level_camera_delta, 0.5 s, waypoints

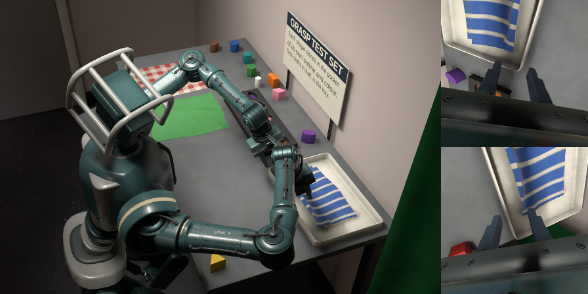R 247 1135 1062, 32 94 11, 89 -34 30, 44. L 176 1137 1242, 33 94 12, -88 35 -33, 44. Base. Camera 1247, 0 66 75, 100 0 0

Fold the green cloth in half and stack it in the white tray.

R412473543495500518503 L412474543494500517503 B500500500
